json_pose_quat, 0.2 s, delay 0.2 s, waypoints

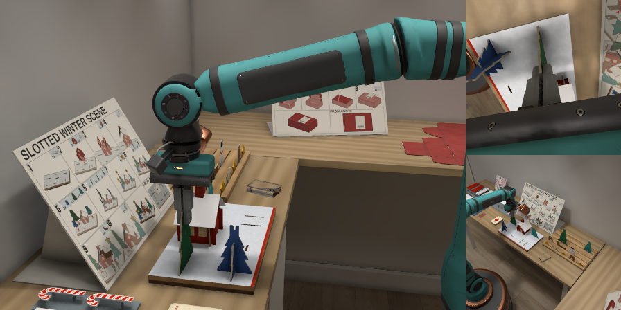R 565 187 119, 0 0 -100, 97 25 0, 2. Base. Camera 104 933 548, 41 -85 -33, -90 -43 0
{"arm": {"position": [0.565, 0.187, 0.119], "rotation": [0.002, -0.613, -0.790, -0.001], "gripper": 0.002}, "base": [0.000, 0.000, 0.000]}

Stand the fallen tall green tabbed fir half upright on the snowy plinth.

{"arm": {"position": [0.564, 0.187, 0.115], "rotation": [0.000, -0.613, -0.790, -0.004], "gripper": 0.007}}
